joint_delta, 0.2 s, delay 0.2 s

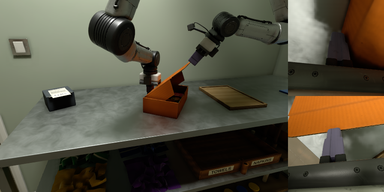R joints -27 19 -70 127 -39 -70 37, 92 26 227, 49 30 -82, 52 -85 0, 0. L joints 8 29 -64 97 20 -75 2, 258 127 52, -1 0 -100, -85 -52 1, 0. Torso joints 698. Base. Camera -359 606 347, 76 -54 -37, -58 -81 0

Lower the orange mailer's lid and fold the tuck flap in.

R515487510474516512500500 L498500499500495501503500 B500500500
